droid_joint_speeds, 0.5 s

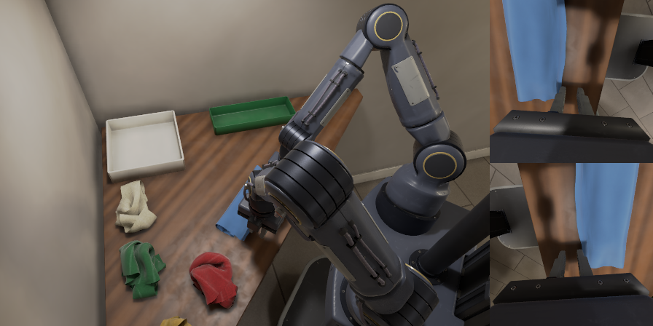R joints -4 46 24 115 -56 45 -19, 386 -56 35, 2 0 -100, 100 0 2, 22. L joints -14 39 3 119 -41 34 -37, 384 104 34, 2 0 -100, -100 0 -2, 22. Torso joints 460. Base. Camera 223 521 889, 28 -55 -78, -86 -50 4

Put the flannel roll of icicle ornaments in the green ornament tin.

[0.03, -0.07, 0.07, -0.01, 0.12, 0.09, -0.09, 0.80, 0.02, -0.08, 0.06, -0.01, 0.08, 0.12, -0.07, 0.80, 0.000, 0.000, 0.000, 0.000]
